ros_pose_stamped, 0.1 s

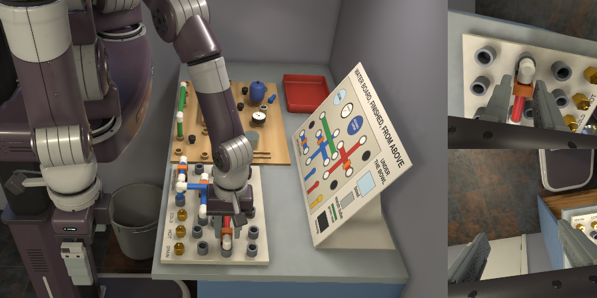R 94 -382 247, 0 0 -100, 0 100 0, 94. L 326 -183 63, 0 0 -100, -100 1 0, 32. Base. Camera 278 -832 828, 4 77 -63, 100 -2 4
right_pose: {position: {x: 0.0938, y: -0.3815, z: 0.2468}, orientation: {x: 0.000, y: -1.000, z: -0.001, w: 0.001}}
right_gripper: {position: 0.0940}
left_pose: {position: {x: 0.3263, y: -0.1829, z: 0.0629}, orientation: {x: 0.704, y: -0.710, z: -0.001, w: 0.000}}
left_gripper: {position: 0.0318}
base: {forward: 0.0000, left: 0.0000, turn_left: 0.000}

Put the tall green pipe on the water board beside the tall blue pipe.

right_pose: {position: {x: 0.0937, y: -0.3813, z: 0.2468}, orientation: {x: 0.000, y: -1.000, z: 0.000, w: 0.001}}
left_pose: {position: {x: 0.3259, y: -0.1829, z: 0.0641}, orientation: {x: 0.704, y: -0.710, z: -0.001, w: -0.001}}
left_gripper: {position: 0.0388}
base: {forward: 0.0001, left: 0.0000, turn_left: 0.000}
